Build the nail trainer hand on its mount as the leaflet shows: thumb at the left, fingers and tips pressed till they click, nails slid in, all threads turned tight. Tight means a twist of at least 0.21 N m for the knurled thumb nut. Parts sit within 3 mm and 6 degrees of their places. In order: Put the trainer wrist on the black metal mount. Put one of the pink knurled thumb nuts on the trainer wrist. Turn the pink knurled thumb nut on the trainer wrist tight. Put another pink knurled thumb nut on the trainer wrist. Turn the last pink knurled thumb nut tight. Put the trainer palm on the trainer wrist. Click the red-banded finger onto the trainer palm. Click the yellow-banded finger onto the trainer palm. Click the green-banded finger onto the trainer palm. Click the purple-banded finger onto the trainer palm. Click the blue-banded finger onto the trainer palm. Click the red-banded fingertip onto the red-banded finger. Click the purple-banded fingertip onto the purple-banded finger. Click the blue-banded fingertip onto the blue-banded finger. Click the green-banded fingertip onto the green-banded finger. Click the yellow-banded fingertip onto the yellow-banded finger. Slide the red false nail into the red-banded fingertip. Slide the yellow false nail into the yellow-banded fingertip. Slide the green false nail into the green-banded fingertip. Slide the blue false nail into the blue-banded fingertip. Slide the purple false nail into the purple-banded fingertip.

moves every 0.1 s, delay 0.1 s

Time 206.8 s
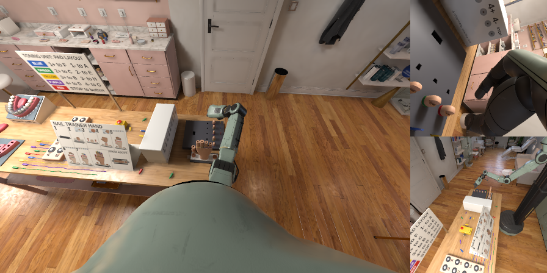C554 R517685425506583555403492521017t520531648i521582650m508552590r487549579e519640309 E494555

R503518508502491500500
R502522505501494500500
R501524504500496500500
R501524502500498500500
R501523500
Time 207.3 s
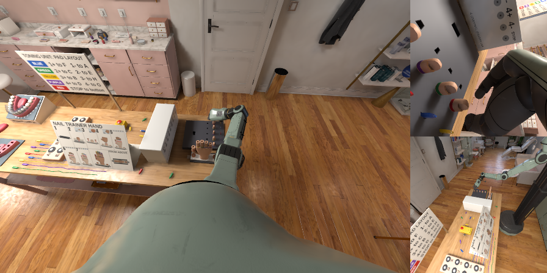C554 R518696429496582557400492505017t520531648i521582650m508552590r487549579e524628320 E494555

R500515500
R500505500
hold
R500500499500500500500
hold
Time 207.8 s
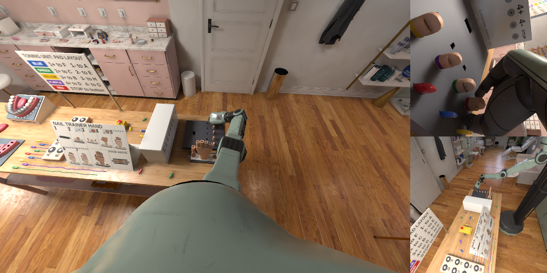C554 R518703429496582557400492505017t520531648i521582650m508552590r487549579e526623324 E494555

R500500500t500503500i500496500
Ri500495500
Rt500503500i500495500
Rt499503501i500495500
Rt500503501i501495500
